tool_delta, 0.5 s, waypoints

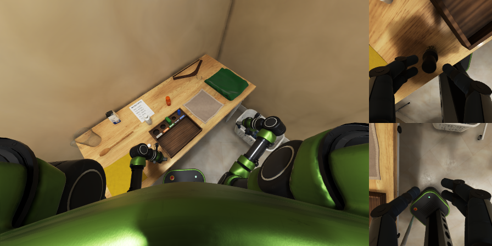R 384 739 315, 12 98 17, 82 0 -58, 36, tips 0 -27 145, 12 26 146, -12 26 146. L -180 876 146, -5 100 0, 100 5 -8, 42, tips 0 30 146, 12 -29 147, -12 -29 146. Base. Camera 970, 0 90 44, 100 0 0

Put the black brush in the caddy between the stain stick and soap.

R500500500500500500501t500499500i500500500m500501500 L500501509500500500483t500488500i500513500m500511500 B500500500
